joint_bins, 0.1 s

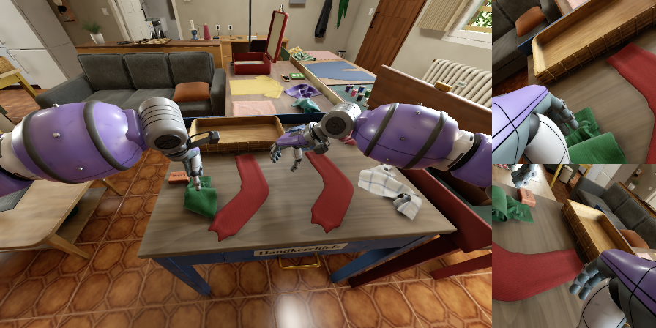R joints 104 55 -82 99 81 -50 -2, 562 -169 877, 0 0 -100, 70 71 0, 53, tips 15 13 124, 21 80 125, 4 81 125, -13 80 122. L joints 110 42 -84 114 60 -88 81, 498 105 901, -23 -4 -97, -96 -15 23, 52, tips 15 -13 125, 21 -81 125, 4 -81 126, -13 -81 122. Torso joints 386. Base. Head -5 45. Camera 181 -7 1268, 70 -6 -71, -9 -100 0

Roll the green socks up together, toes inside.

128 128 128 128 128 128 128 139 128 128 128 128 128 128 128 128 128 128 128 128 127 130 126 138 117 126 135 140 128 128 128 128 128 128 128 128 128 128 128 128 128 128 128 128 128 128
